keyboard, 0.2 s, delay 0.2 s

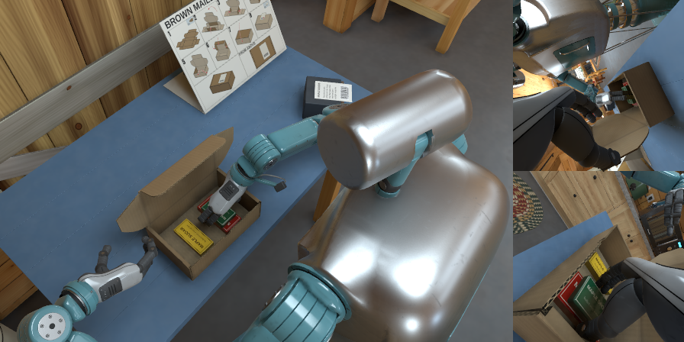R -68 967 542, -23 95 21, -67 0 -74, 64, tips 15 7 125, 21 85 126, 4 85 126. L -240 810 364, -13 42 90, -99 0 -15, 62, tips 15 -8 125, 21 -85 125, 4 -85 125. Base. Camera 1823, 3 82 57, 100 -3 0

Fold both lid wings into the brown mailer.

R> d4 r17 s1 x1 thumb 0 4 0 index 0 -1 0 middle 0 -1 0
